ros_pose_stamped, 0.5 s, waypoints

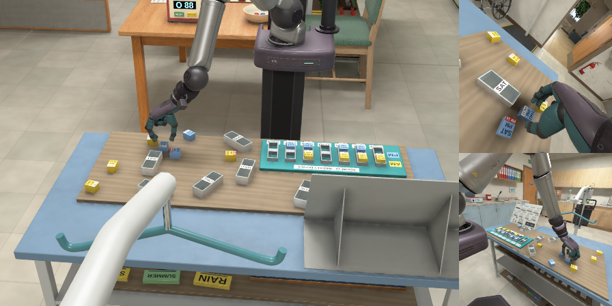R 458 -372 65, 0 0 -100, 2 -100 0, 39, tips 15 20 125, 23 74 126, 6 74 125, -10 40 66, -21 39 60. Base. Camera 1992 24 1037, -83 -10 -55, -11 99 0
pose: {position: {x: 0.4577, y: -0.3718, z: 0.0650}, orientation: {x: -1.000, y: -0.008, z: -0.002, w: 0.002}}
gripper: {position: 0.0386}
thumb: {thumb_x: 0.0149, thumb_y: 0.0200, thumb_z: 0.1246}
index: {index_x: 0.0233, index_y: 0.0736, index_z: 0.1258}
middle: {middle_x: 0.0065, middle_y: 0.0736, middle_z: 0.1251}
ring: {ring_x: -0.0099, ring_y: 0.0401, ring_z: 0.0659}
little: {little_x: -0.0214, little_y: 0.0392, little_z: 0.0597}
base: {forward: 0.0000, left: 0.0000, turn_left: 0.000}

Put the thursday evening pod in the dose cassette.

pose: {position: {x: 0.4580, y: -0.3724, z: 0.0392}, orientation: {x: -1.000, y: -0.012, z: 0.002, w: -0.002}}
gripper: {position: 0.0218}
thumb: {thumb_x: 0.0150, thumb_y: 0.0291, thumb_z: 0.1246}
index: {index_x: 0.0233, index_y: 0.0622, index_z: 0.1258}
middle: {middle_x: 0.0064, middle_y: 0.0649, middle_z: 0.1251}
ring: {ring_x: -0.0099, ring_y: 0.0400, ring_z: 0.0658}
little: {little_x: -0.0212, little_y: 0.0392, little_z: 0.0598}
base: {forward: 0.0000, left: 0.0001, turn_left: 0.000}
